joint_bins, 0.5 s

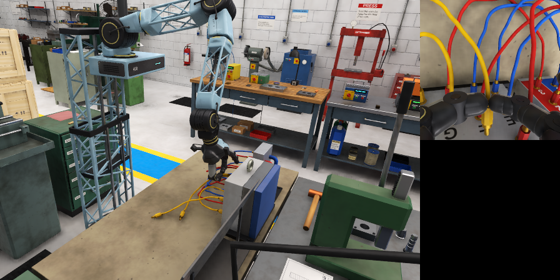R joints -2 71 -34 105 -84 -51 -3, 657 -182 152, 21 30 -93, 9 94 32, 0, tips 0 -15 159, 30 94 177, 0 8 162, -30 94 176. Torso joints 878. Base. Camera 925 -1160 746, -29 87 -40, 94 34 5

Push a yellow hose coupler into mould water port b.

127 131 127 126 129 126 128 0 128 128 128 128 128 128 128 128 128 128 128 128 128 128 128 128
